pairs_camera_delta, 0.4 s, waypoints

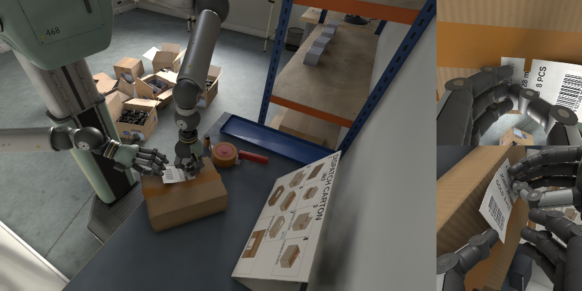R -203 85 780, 84 45 30, 52 -54 -66, 25, tips 0 -22 145, 23 30 147, 0 21 147, -23 21 147. L -104 83 826, -6 70 71, -94 20 -28, 0, tips 0 8 143, 23 -5 145, 0 -7 145, -23 -1 145. Base. Camera 776, 4 -69 -72

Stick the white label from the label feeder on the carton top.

R: position x=-39 y=-10 z=-32 rotation rx=-0.2 ry=+6.0 rz=+6.2 grip=+1 thumb thumb_x=+0 thumb_y=-1 thumb_z=+0 index index_x=+0 index_y=-4 index_z=+0 middle middle_x=+0 middle_y=-1 middle_z=+0 ring ring_x=+0 ring_y=+0 ring_z=+0 | L: position x=-3 y=+3 z=+6 rotation rx=+0.1 ry=-0.3 rz=+0.4 thumb thumb_x=+0 thumb_y=+0 thumb_z=+0 index index_x=+0 index_y=-2 index_z=+1 middle middle_x=+0 middle_y=+0 middle_z=+2 ring ring_x=+0 ring_y=-2 ring_z=+1 | base forward=+0 left=+0 turn_left=+0.0
